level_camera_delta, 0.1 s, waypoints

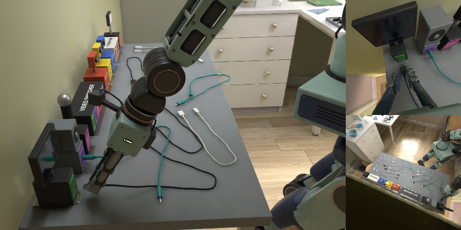R -167 462 511, -52 85 -2, -4 0 100, 18. Base. Camera 1313, -1 51 86, 100 2 0

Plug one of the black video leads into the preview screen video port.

R488500500499500499482
